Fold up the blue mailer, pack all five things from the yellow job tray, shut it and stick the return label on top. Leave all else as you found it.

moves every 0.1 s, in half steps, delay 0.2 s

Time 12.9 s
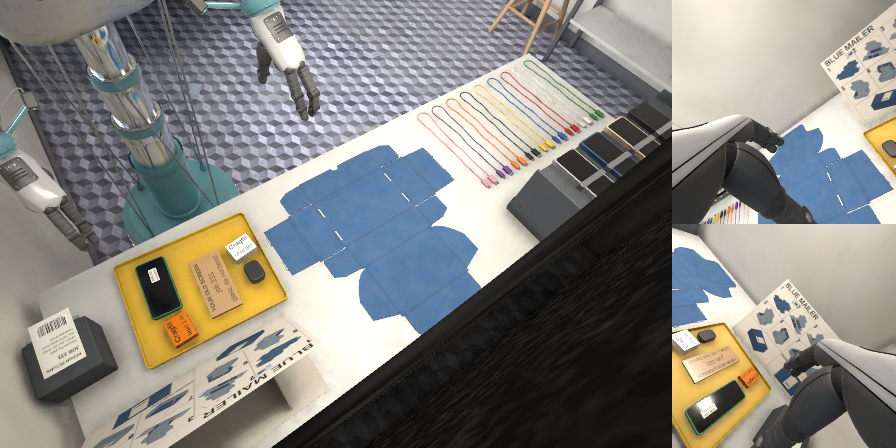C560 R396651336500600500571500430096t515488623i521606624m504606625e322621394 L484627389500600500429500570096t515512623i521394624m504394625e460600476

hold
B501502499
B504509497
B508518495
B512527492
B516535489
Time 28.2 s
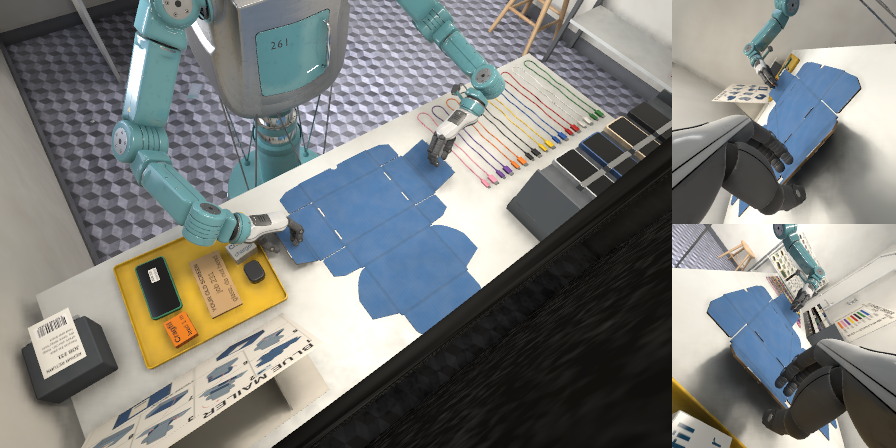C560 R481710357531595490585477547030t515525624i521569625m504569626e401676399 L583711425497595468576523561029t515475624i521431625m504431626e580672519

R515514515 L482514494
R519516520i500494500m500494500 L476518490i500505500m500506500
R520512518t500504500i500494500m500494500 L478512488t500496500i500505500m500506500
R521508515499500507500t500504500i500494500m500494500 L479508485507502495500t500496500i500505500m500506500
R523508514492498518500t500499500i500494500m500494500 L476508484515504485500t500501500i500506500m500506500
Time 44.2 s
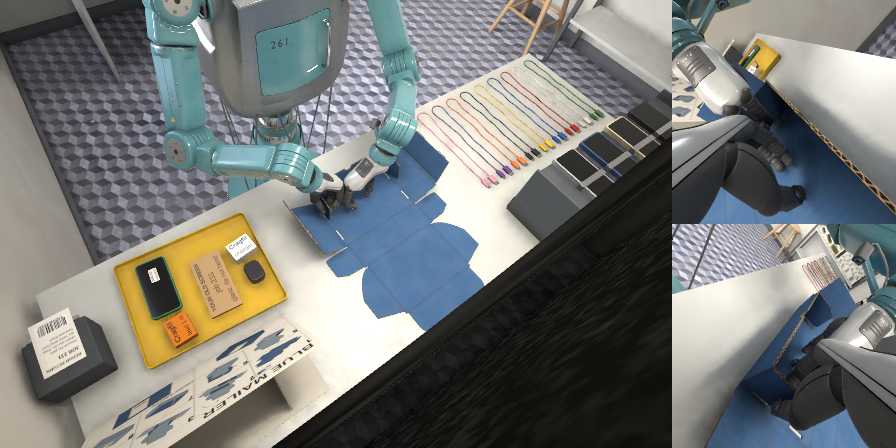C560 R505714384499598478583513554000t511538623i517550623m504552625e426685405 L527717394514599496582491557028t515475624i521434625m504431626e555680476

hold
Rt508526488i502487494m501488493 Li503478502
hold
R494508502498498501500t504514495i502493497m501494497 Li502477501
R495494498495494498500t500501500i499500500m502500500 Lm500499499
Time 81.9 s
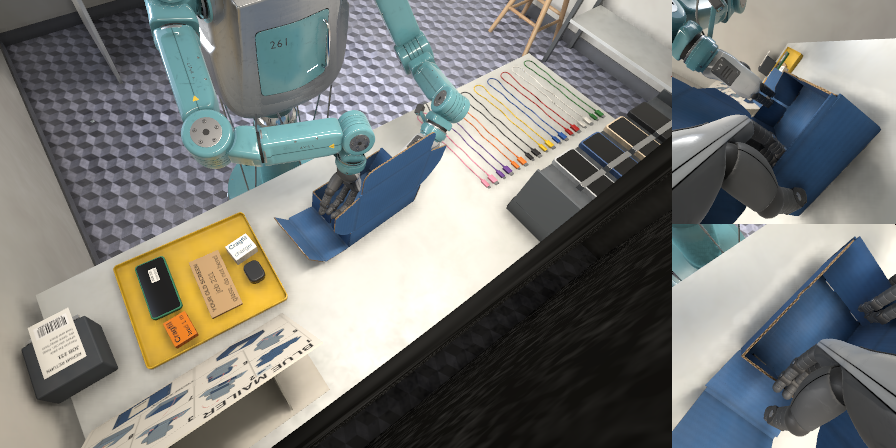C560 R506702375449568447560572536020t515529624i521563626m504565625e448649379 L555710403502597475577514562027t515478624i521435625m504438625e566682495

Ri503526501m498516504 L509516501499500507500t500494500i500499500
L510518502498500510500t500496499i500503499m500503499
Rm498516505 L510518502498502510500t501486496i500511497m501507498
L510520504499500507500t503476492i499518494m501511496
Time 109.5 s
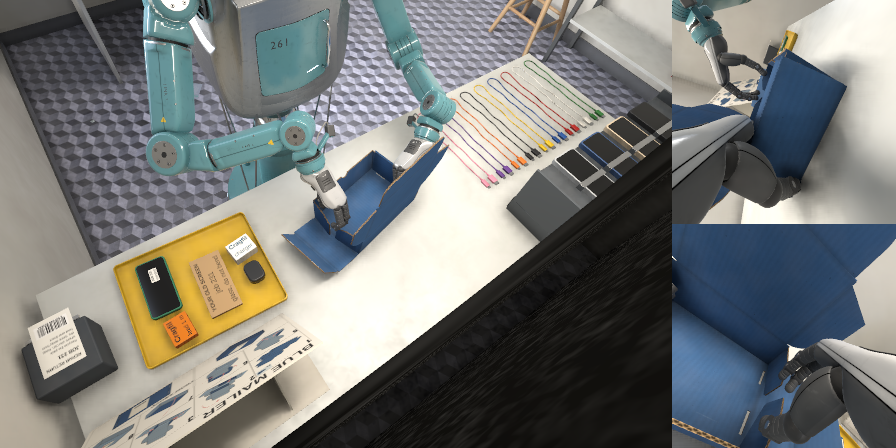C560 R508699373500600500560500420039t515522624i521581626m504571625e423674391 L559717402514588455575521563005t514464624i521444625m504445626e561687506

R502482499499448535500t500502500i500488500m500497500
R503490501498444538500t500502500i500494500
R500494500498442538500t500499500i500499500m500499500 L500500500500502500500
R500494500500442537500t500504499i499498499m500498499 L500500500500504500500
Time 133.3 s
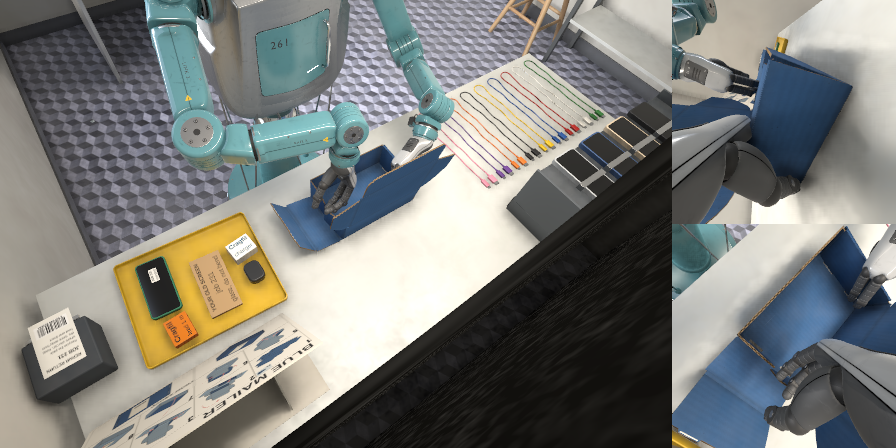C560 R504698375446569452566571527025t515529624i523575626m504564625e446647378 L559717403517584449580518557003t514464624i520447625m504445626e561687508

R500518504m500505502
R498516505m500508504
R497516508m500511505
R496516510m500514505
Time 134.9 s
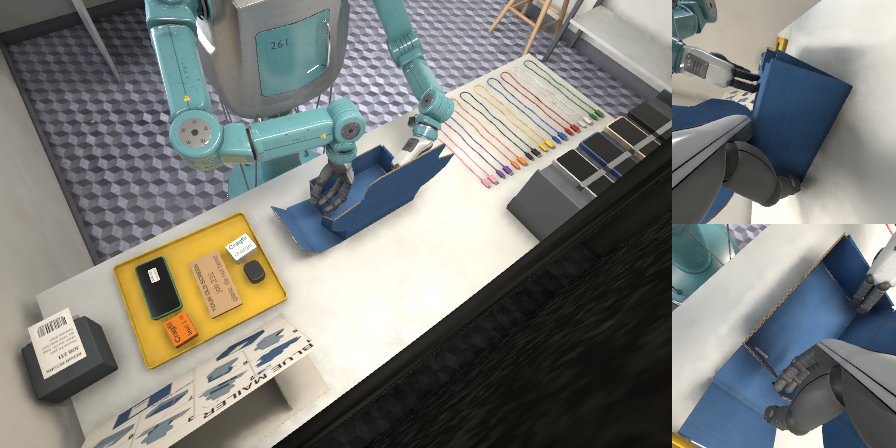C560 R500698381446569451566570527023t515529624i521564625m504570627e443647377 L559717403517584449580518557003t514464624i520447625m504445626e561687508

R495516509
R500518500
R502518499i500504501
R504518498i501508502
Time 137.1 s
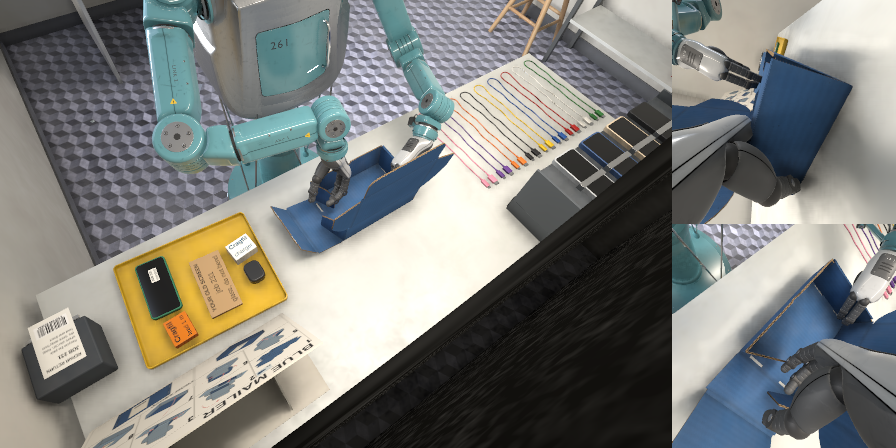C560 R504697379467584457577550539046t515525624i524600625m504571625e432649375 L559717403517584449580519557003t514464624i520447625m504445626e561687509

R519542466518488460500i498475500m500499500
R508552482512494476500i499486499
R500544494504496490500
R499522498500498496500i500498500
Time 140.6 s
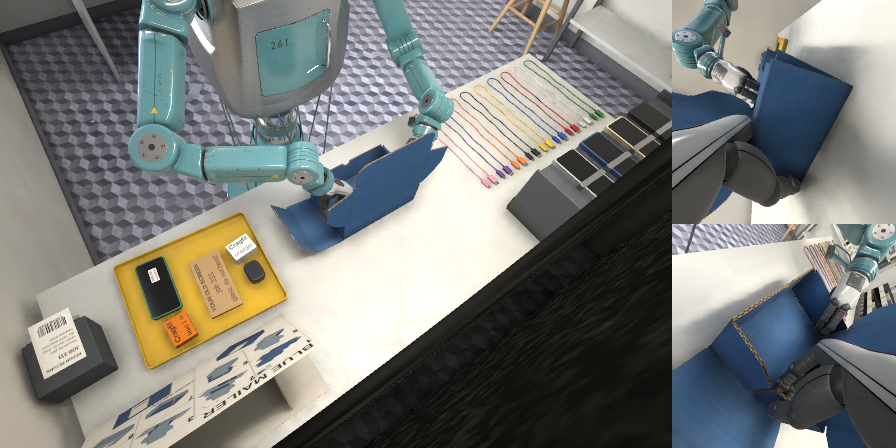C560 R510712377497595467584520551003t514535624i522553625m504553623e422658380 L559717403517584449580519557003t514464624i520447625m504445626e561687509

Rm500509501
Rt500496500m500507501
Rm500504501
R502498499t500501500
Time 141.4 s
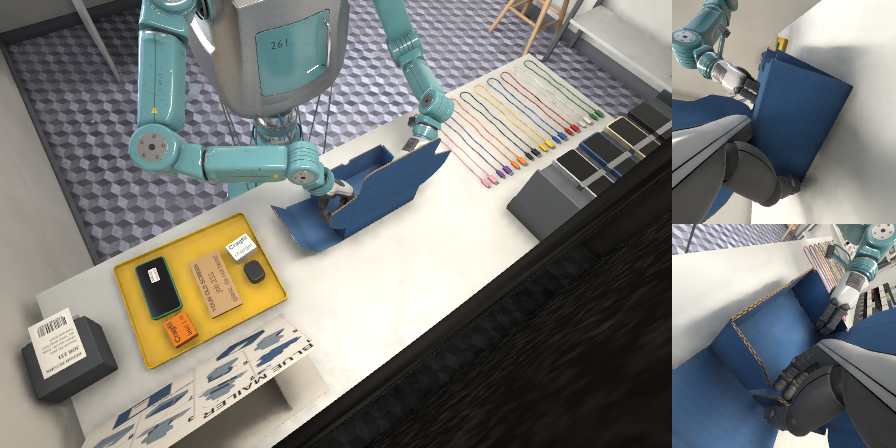C560 R510711377497595467584520551020t515529624i522564625m504564625e422658380 L559717403517584449580519557003t514464624i520447625m504445626e561687509

R502468499
R496452502497502503500e503472486
R492446506495504513500
R483454511489506526500
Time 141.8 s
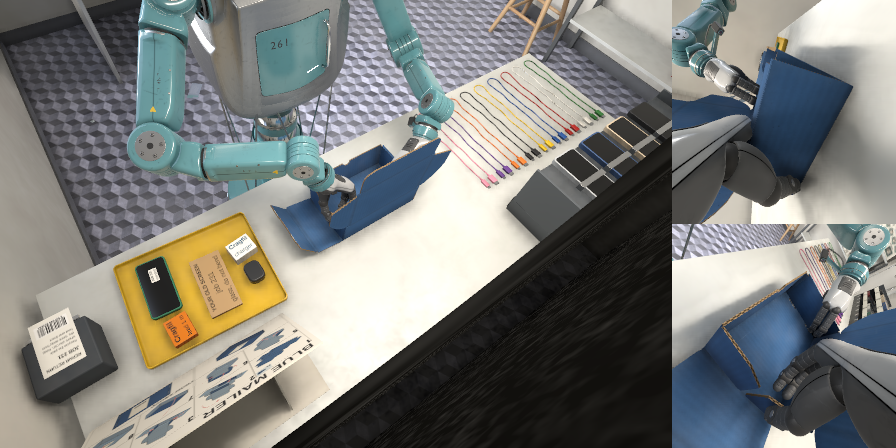C560 R511705377497594467584521550020t515529624i522564625m504564625e422655378 L559717403517584449580518557003t514464624i520447625m504445626e561687509

R474474520484510539500
R467486525479512548500
R463490526477512549500
R466494523478512546500
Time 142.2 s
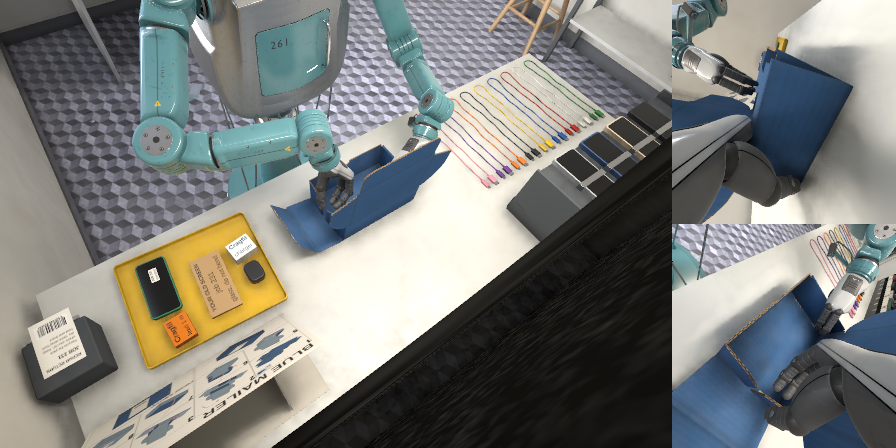C560 R504698380472586457578546542020t515529624i522564625m504564625e431649376 L559717403517584449580519557003t514464624i520447625m504445626e561687509

R473502518483510537500
R483506511488508524500
R492504506494504511500
hold
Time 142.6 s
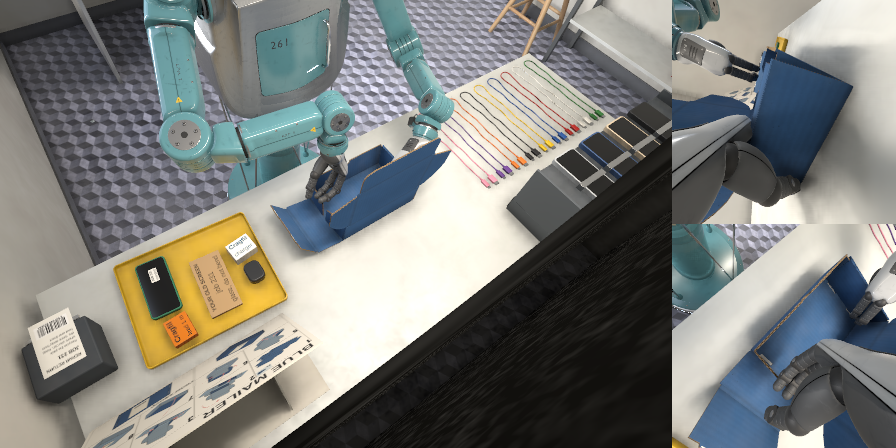C560 R498697384448570450566570529020t515529624i522564625m504564625e441648377 L559717403517584449580519557003t514464624i520447625m504445626e561687508

hold
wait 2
R503506497485500489500
R505510491467498479500
R505512491464498476500
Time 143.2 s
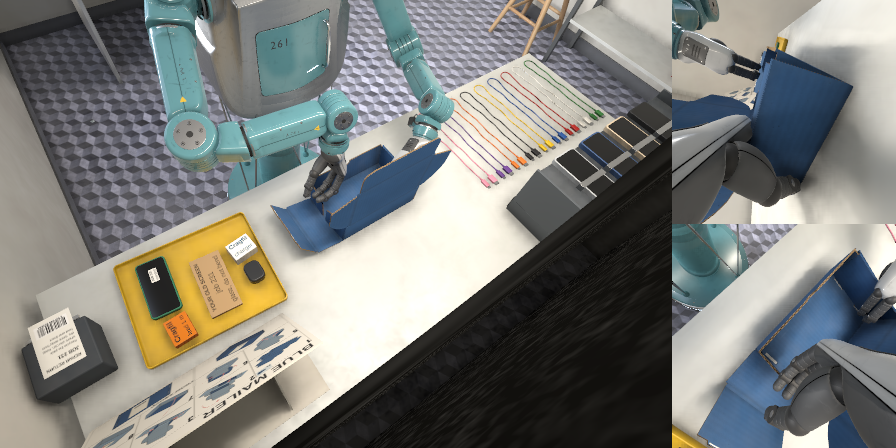C560 R498697383447568449565571527020t515529624i522564625m504564625e441648377 L559717403517584449580519557003t514464624i520447625m504445626e561687509

R506512493470500480500
R503514497482500488500
R501516497
R499516498
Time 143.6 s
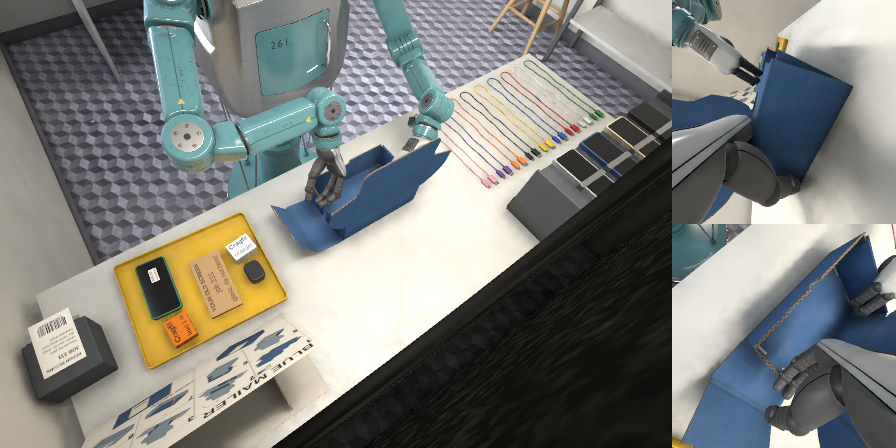C560 R499699381458562434576564512020t515529624i522564625m504564625e439650377 L559717403517584449580519557003t514464624i520447625m504445626e561687509

R499518498i500504501
R499518498
R500518500i500508502 Lt504471487i499517491
R500516500i501509502
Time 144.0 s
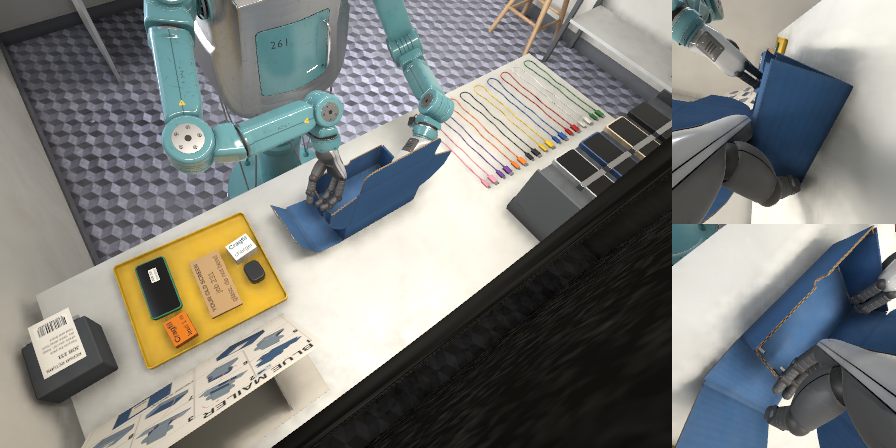C560 R500702380459561433577563510017t515529624i520559624m504564625e438651377 L559717403517584449580519557003t514464624i520447625m504445626e561687508

R500516500i501510502 Li498514493
R497516499i502511502m499504501 Li495509496
R497516499503498503500i502512503m499505502
R499516498512498508500i502514503m499506503 Li497514494
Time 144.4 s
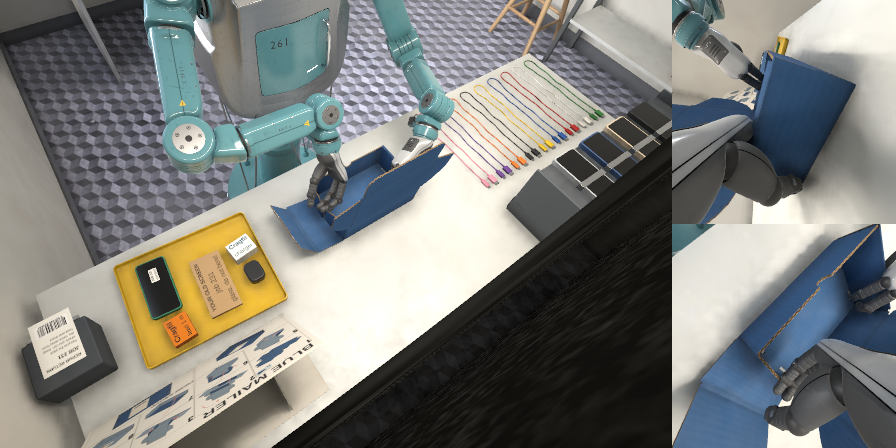C560 R500703380459561433577563510015t515529624i520558624m505560624e438651378 L559716403517584449580519557003t516465624i524447624m504445626e561687508

R501516497520500516500i503515503m500507503 Li498516492
R501516497523500519500i503517503m500509503
R499518498522500517500i503518504m500511504 Li496513494
R498518501516500513500i503519504m500510504 L500504500i495511495
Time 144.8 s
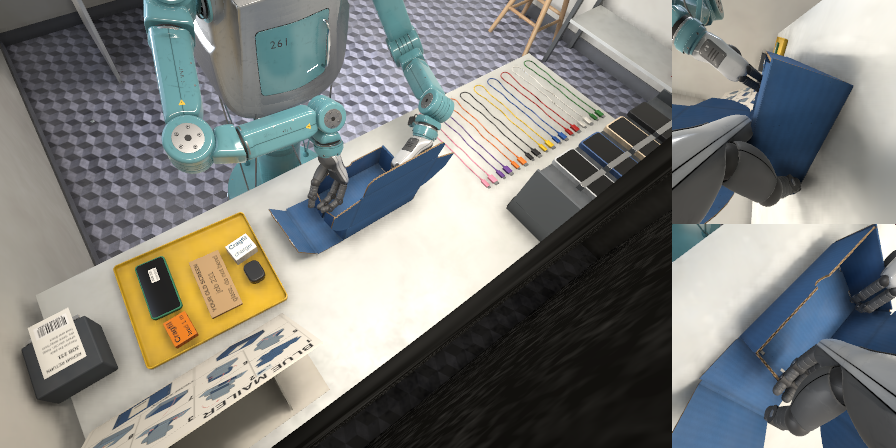C560 R501703379456565438574566516014t515530624i521558624m504559623e440650378 L559716403517584449580519557003t515465624i524447624m504445626e561687508

Ri503520503m499512504 Li496512494
Ri503520503m499513505 Lt504471487i499517492
Ri503521503m499514505
Ri503522503m499515505 Li501519490m500510495
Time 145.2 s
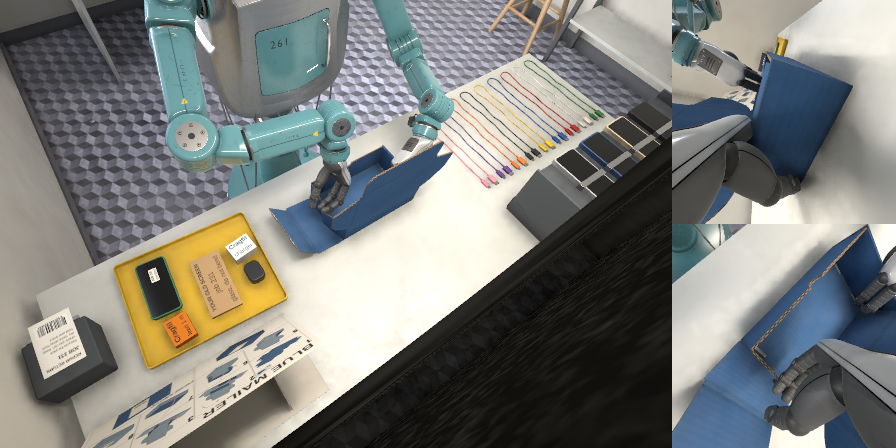C560 R501703379452567443570568521015t515530624i521559624m504559623e441650378 L559717403517584449580519557004t514464624i521446624m504445626e561687509

R494510502i504523503m499516505 Li503521489
R494492502i504524503m499517505
R503476507504498500500m499517504 Li500518491m501509496
R512464514511496495500e501480493 Li499517492
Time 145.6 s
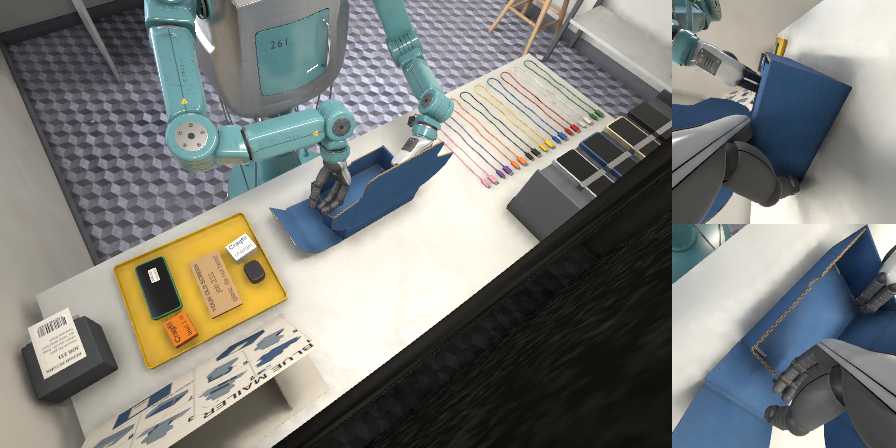C560 R501702379452567443570568521020t515530624i521565626m504563625e441649377 L559717403517584449580518557003t513464624i520447624m503445626e561687508

R531462528522492484500i502504499m500506501
R553470543535490470500i498491499m501493498 Li498514493
R566486555544488465500i497484498m501488497 Li496511495
R571498555545488462500i497485498
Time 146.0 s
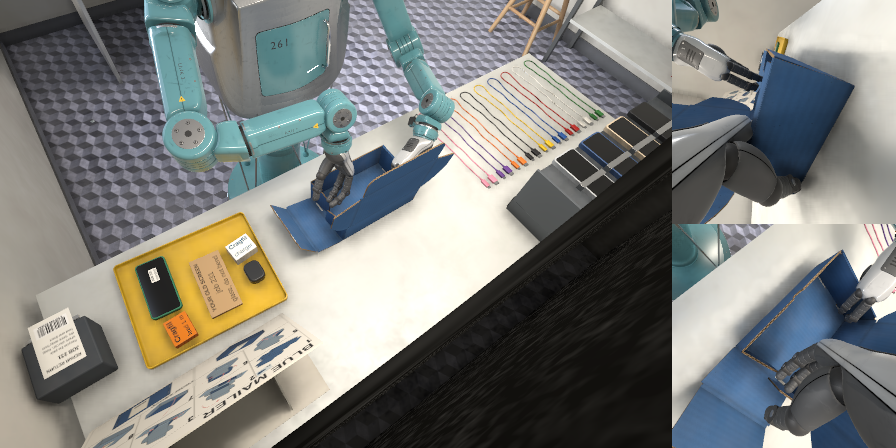C560 R506695384461577450575559531035t515529624i524582627m503577628e441647377 L559716403517584449580519557003t516465624i525447624m503444626e561687508

R566518550538488467500i499491499m500494499 Li496513494
R556542542529492475500 Li497515493
R549562534521496483500m500499500
R543570530515498485500 Li498517492
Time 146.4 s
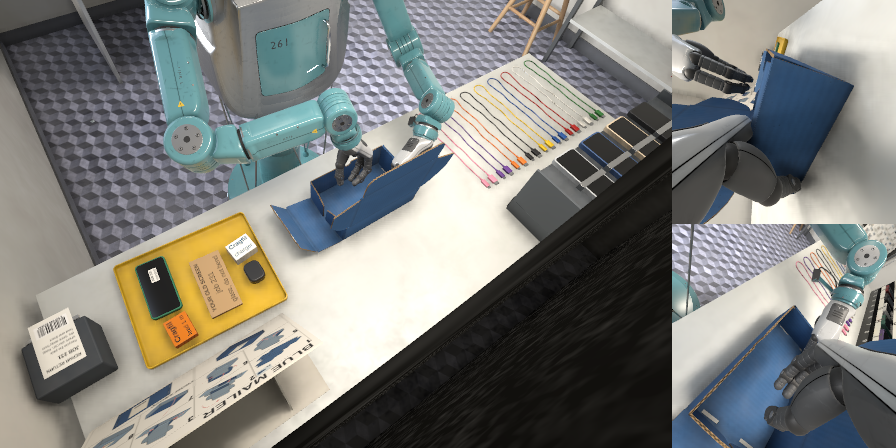C560 R521697396485595473582528551021t515529624i521565625m504565625e441655380 L559717403517584449580518557004t515464624i521446625m503444627e561687509

R539570525512498488500
R533568521511498491500 Li496513493
R524560516508498492500 Li493508496
R510550509 Li494510496
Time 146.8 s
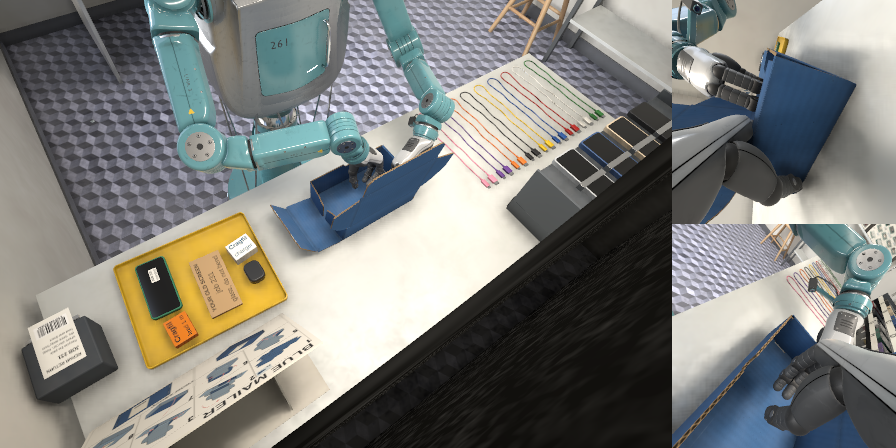C560 R530711402494598483583514554020t515530624i521565625m504564625e444663386 L559716402517584449580519557003t517465624i527448624m503445627e561687508

R502534504501500497500 Lt502472488i497516493m502511495
Lt503473488i498518492
R491524495i500506502 Li500519490
R491524495i500508503 Li501520490m501512494
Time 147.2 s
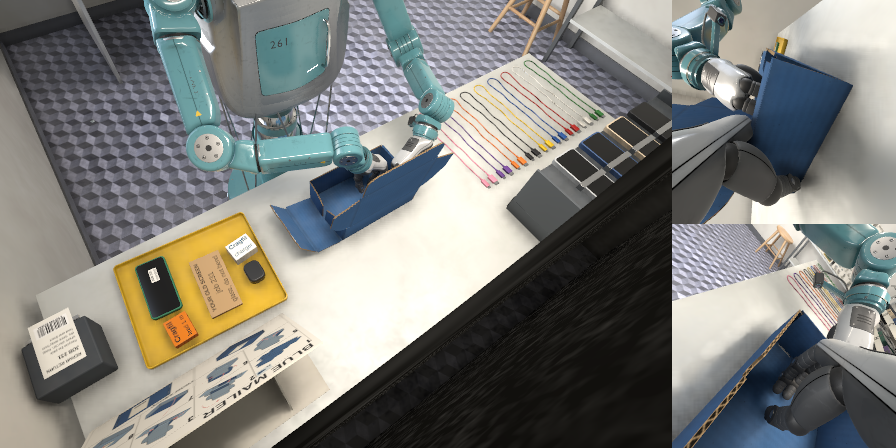C560 R533717404499599487583508555017t515530624i521559623m504563625e445666388 L559717403517584449580518557004t514463624i519445625m503443627e561687509

Ri500509503
Ri500510503m500502500 Lt504475489i501517492m500510495
Ri501512504m500502501 Lt503482493i501512495m500508496
Ri501513504m500502501 Lt502486495i502509496m501507497
Ri501514504m500502501 L501492502504502505500t502489497i502507498m501506498
Ri501515504 L497486508510504509500t501491497i501505498
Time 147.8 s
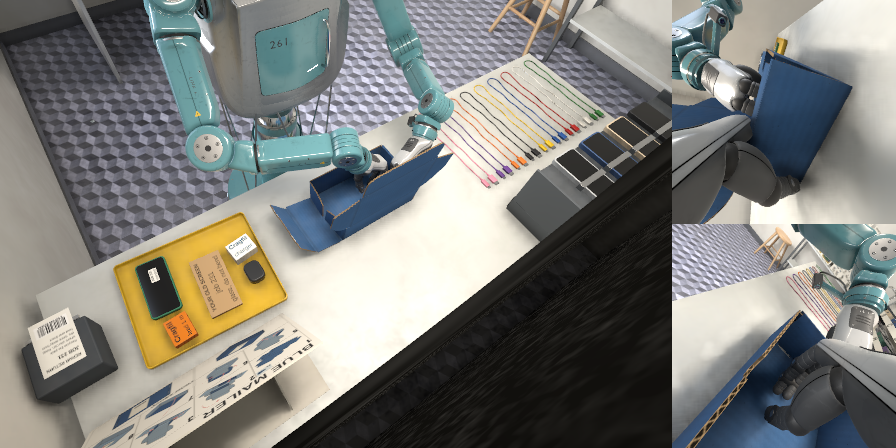C560 R533717404499599487583508555017t515530624i521559624m504564625e444666388 L559717403517584449580518557004t514464624i520446624m503444627e561687508

Ri501516504 L494480511513504510500t501492498i500504499m500505497
Ri501517504 L491476515513504510500t501494498i500503499
Ri501518504m499502501 L491476515513506510500m501505497
Ri501519504 L493476514513506510500t502495499
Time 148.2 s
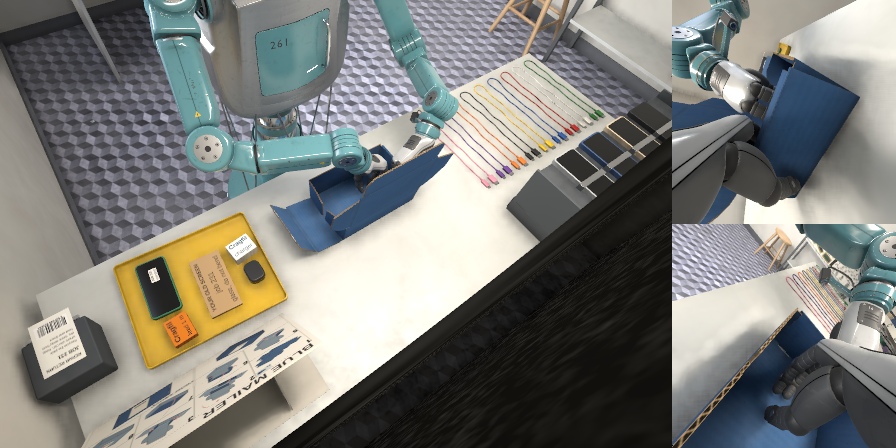C560 R533717404499599487583508555018t515530624i521560624m504565625e444666388 L558714405511589456580519557005t513465624i521445625m503443627e564685507

Ri501520504 L493478514513504510500
Ri501521504 L493480514515504511500t502496499
Rm500501500 L495480513515504509500i500503499
Ri501522504 L496482510513504510500
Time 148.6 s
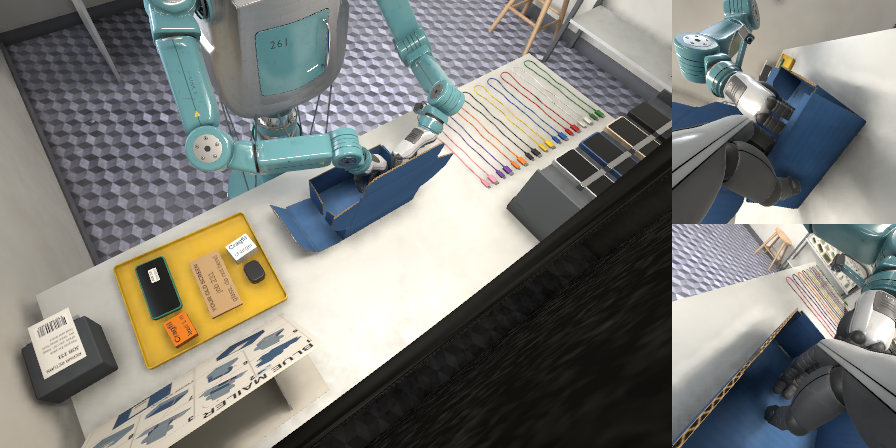C560 R533717404499599487583508555018t515530624i521560624m504565626e444666388 L555710408503593464581519556006t514465624i521445625m504444627e567683505

Ri501523504m501500500 L499488507t501496499m500504498
Rm501499500
Ri501524503
Ri501525503m500499500
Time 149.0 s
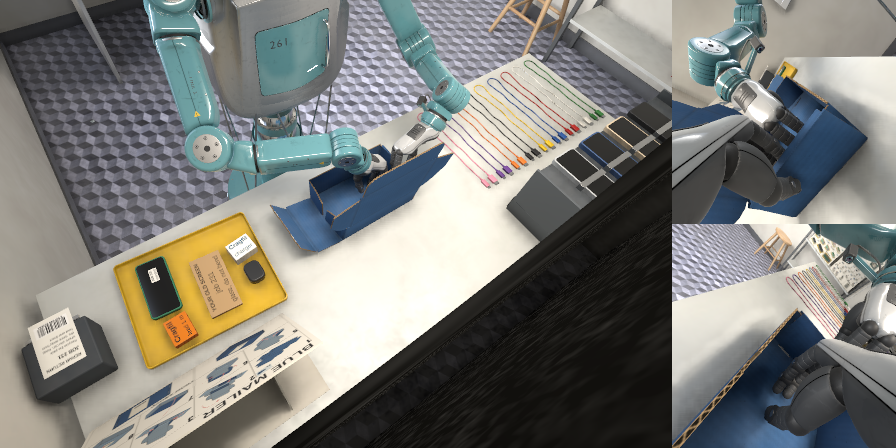C560 R533717404499599487583508555019t515530624i521561625m504565626e444666388 L554708410499595469581519555006t514465624i521445625m504444627e568682503

hold
R495522498t500495500i500532501m500504499 Lt502489497i499507497m501506497
R495510498i500533501m500505500 Lt503480493i499514494m501509496
R493490494495500504500i500533500m500504500 Lt504471487i498519491m501512494
R492464490493500505500i501526500
R489438483491502504500i501507499 L498498501
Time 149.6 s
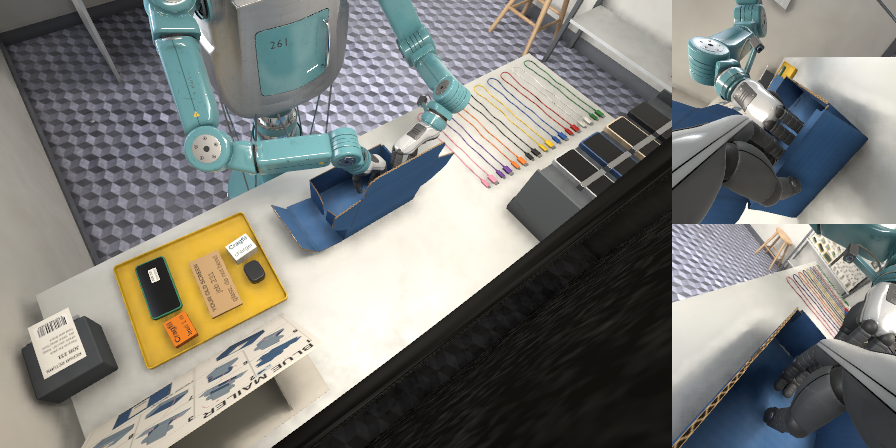C560 R532716404498599487583509555032t515526624i521576626m504569625e444665387 L555708410499595469581519555004t514465624i522446625m504445626e568682503

R484420476490502502500i500482500e492456471 Lt503471487i494516492m500512494
R470428458488502503500i500477500 Lt504471487e494504496
R450448436486502504500i500482500
R432470415484502504500i500491499 Lt506470487i492513494
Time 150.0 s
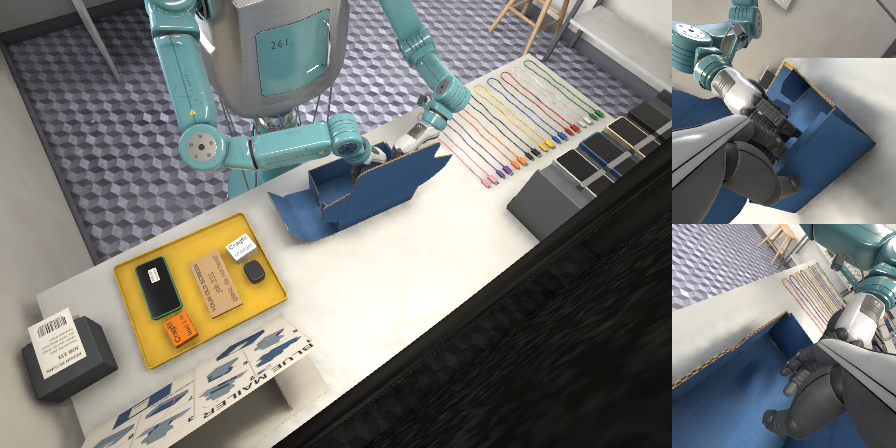C560 R529703399496598481583514554037t515525624i521583626m504569625e442658382 L555707410499595469581519555003t514465624i528449624m504445626e568682503

R425482403482502503500
R434504413486502502500
R450532436491500499500 Lt507470487i496516492
R470550465497500497500
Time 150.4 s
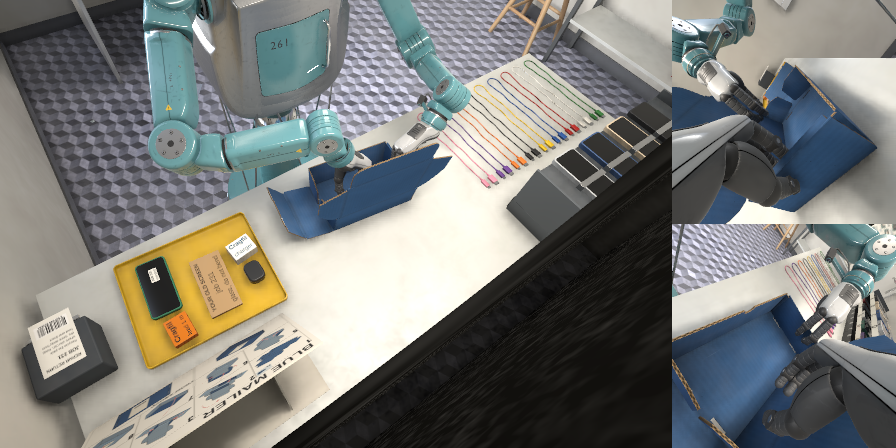C560 R515697381494595469584522550030t515525624i521569625m504570625e427653377 L555707410499595469581519555003t513465624i524448625m503445626e567683503

R488554486500500496500
R497544497503498497500
hold
R500506500
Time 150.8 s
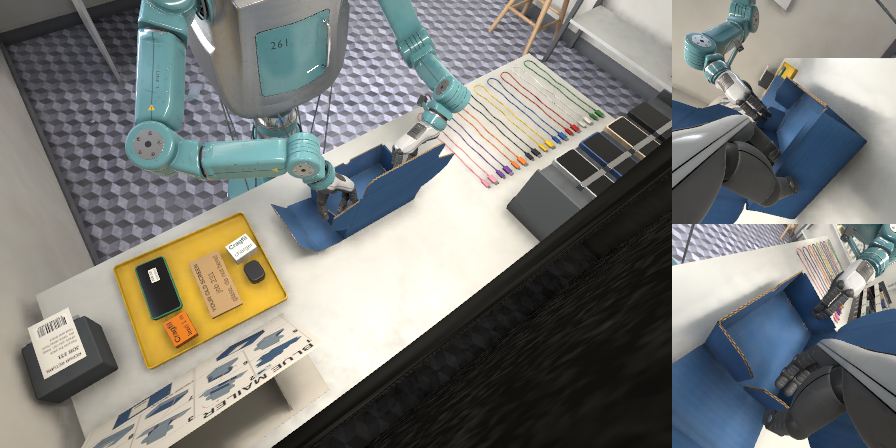C560 R510707374496595468584521550030t515525624i521569625m504570625e422656379 L555707410499595469581519555003t512464624i516447625m503446626e568683503

hold
Lt509471487i503518491m502510495
Rt500501500i500499500m500497500
Rt500503500i500496500m500495500
Rt500504500m500495500
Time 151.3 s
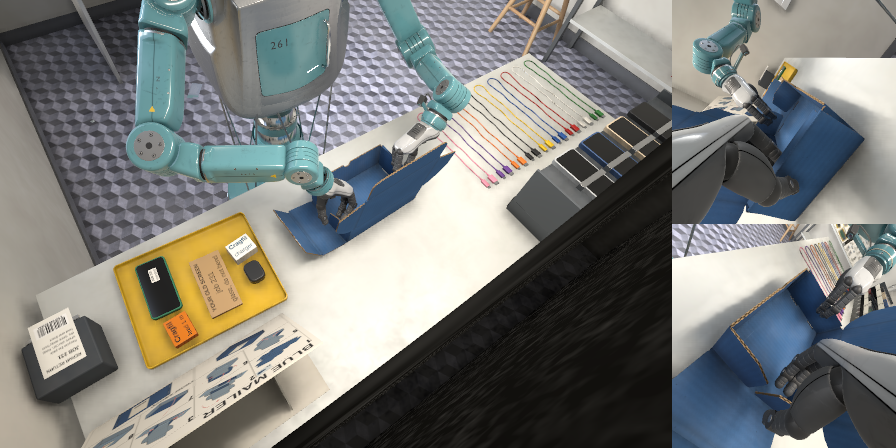C560 R510708374497595468584520551030t515525624i521569625m504569625e422657379 L555707410499595469581519555003t513464624i520446625m504446626e568683503

Rt500504500i500496500m500495500
Rt500504500i500496500m500495500
Rt500504500m500495500
Rt500504500i500496500m500495500
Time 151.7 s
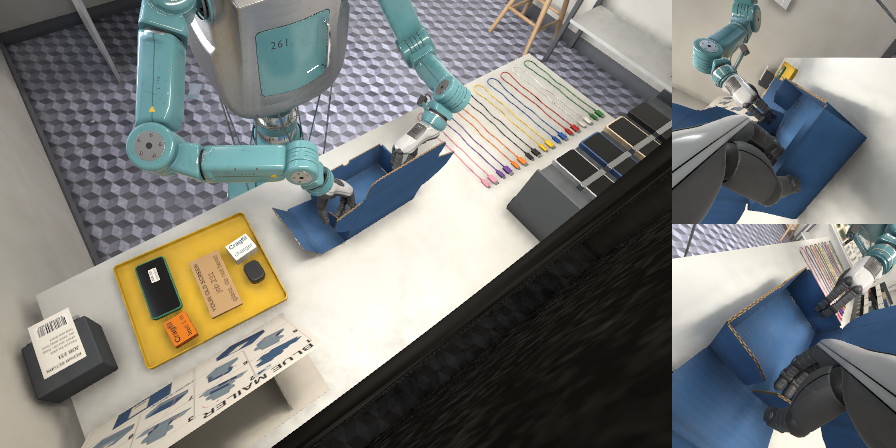C560 R510708374497595468584520551020t515529624i521565625m504563625e422657379 L555707410499595469581519555003t514464624i522446625m505446626e567683503

Rt500504500i500496500m500495500
Rt500504500i500496500m500495500
Rt500504500i500496500m500495500
Rt500504500i500496500m500494499
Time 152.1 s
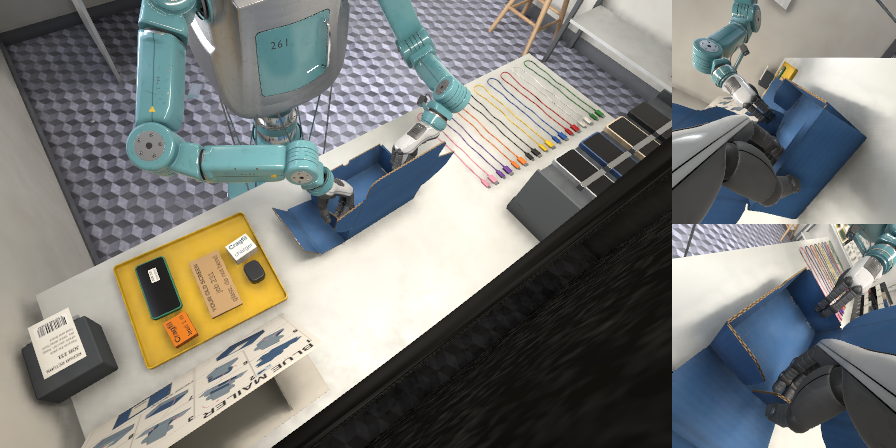C560 R510708374497595468584520551010t515534624i521560625m504557626e422657379 L555707410499595469581519555003t514464624i522446625m505446626e567683503

Rt499500500i500496500m500499499
Rt500499500i500496500m500500499
R500500500i500495500
Rt501506498i500498499m500498499
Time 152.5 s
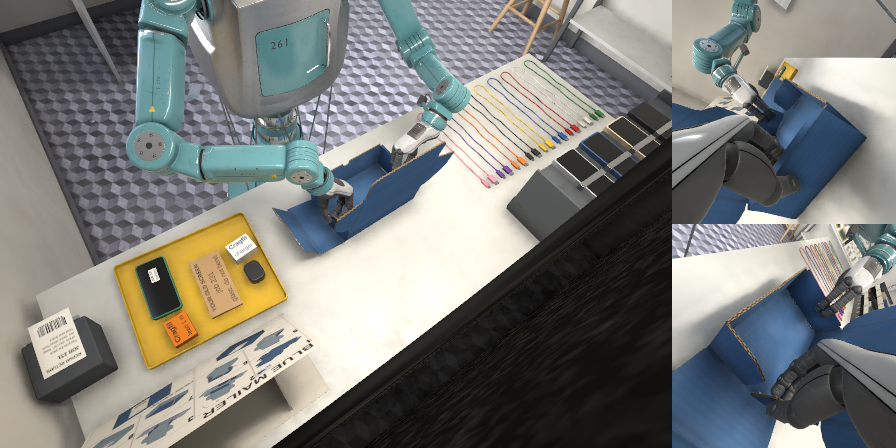C560 R510708375497595468584520551005t515535625i521555625m504554626e422657379 L555707410499595469581519555003t514464624i522446625m505445626e567683503

Rt502517494i499492496m500494497
Rt503526489i498487493m500491495
Rt503527488i498484492m501489495
Rm501489495
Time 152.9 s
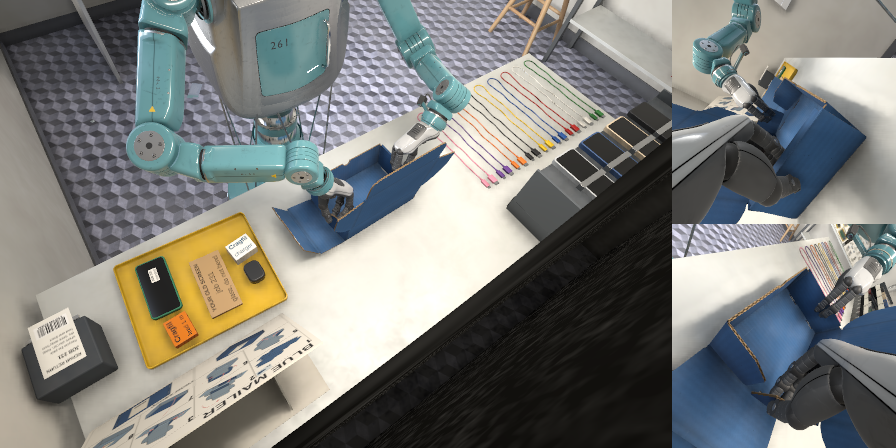C560 R510708375497595468584520551000t515538623i521551624m504554625e422657379 L555707410499595469581519555003t514464624i522446625m505445626e567683503

hold
Ri497486493
R500500500i496487493
R503500501
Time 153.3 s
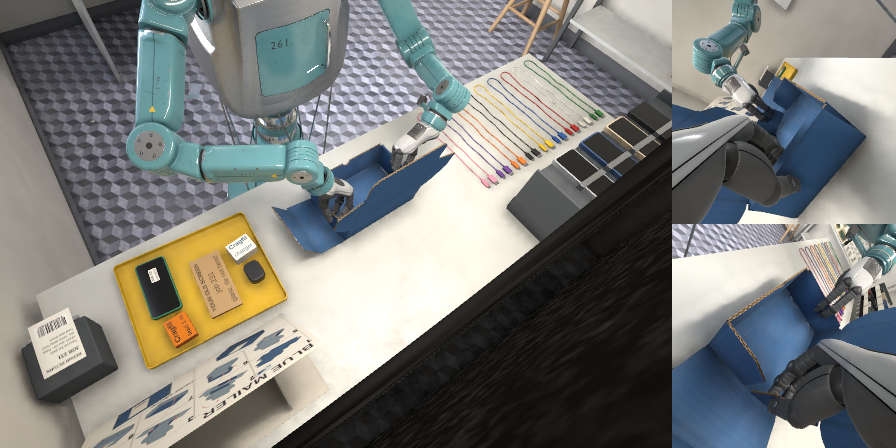C560 R510708375497595468584520551000t516538624i523550624m505553625e422657379 L555707410499595469581519555003t514464624i522446625m505445626e567683503

R503500501
R503500503
hold
R503500501
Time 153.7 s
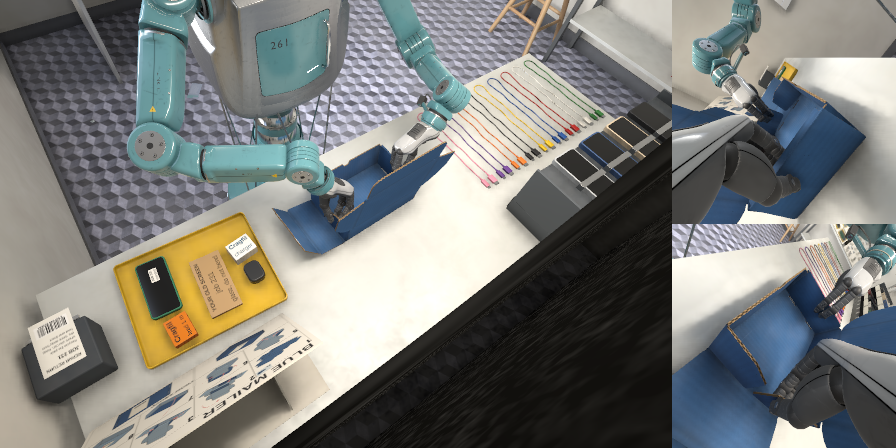C560 R510708375497595468584520551000t513539623i517551624m504553625e422657379 L555707410499595469581519555003t514464624i522446625m505445626e567683503

R502504504
R498508505 Lt507472487i498520490
R497512508
R494514507i502485493
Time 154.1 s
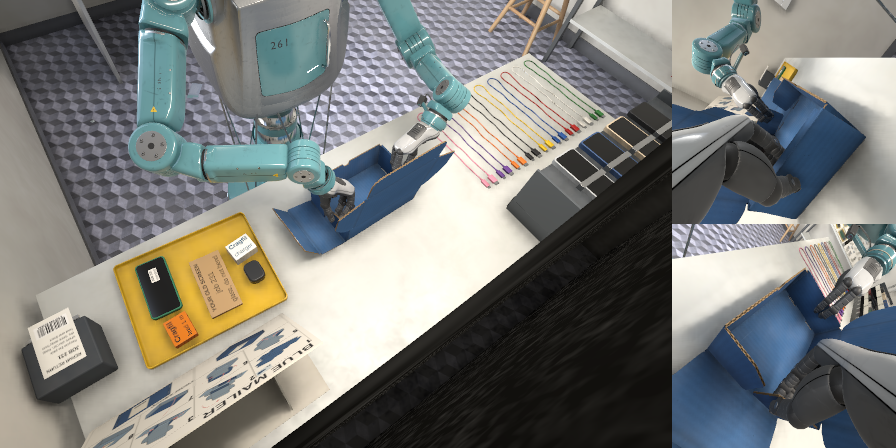C560 R511709376497595468584520551000t514539623i517551624m504552625e423657379 L555707410499595469581519555003t514464624i522446625m505445626e567683503

R492520508
R492522508
R494518507i496488494
R495514504501500502500
